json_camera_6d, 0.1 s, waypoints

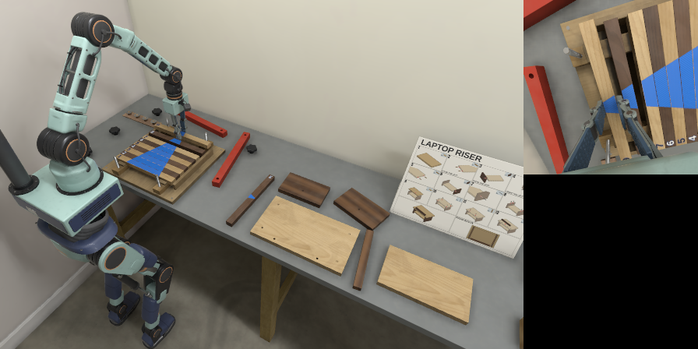R -360 -187 1523, -2 73 68, -49 59 -65, 25. Base. Camera 991, 2 -73 -68
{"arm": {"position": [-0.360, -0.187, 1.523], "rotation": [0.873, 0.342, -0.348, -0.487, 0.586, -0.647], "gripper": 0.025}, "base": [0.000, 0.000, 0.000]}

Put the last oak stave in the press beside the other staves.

{"arm": {"position": [-0.369, -0.173, 1.516], "rotation": [0.879, 0.335, -0.339, -0.476, 0.591, -0.651], "gripper": 0.015}, "base": [0.000, 0.000, 0.000]}
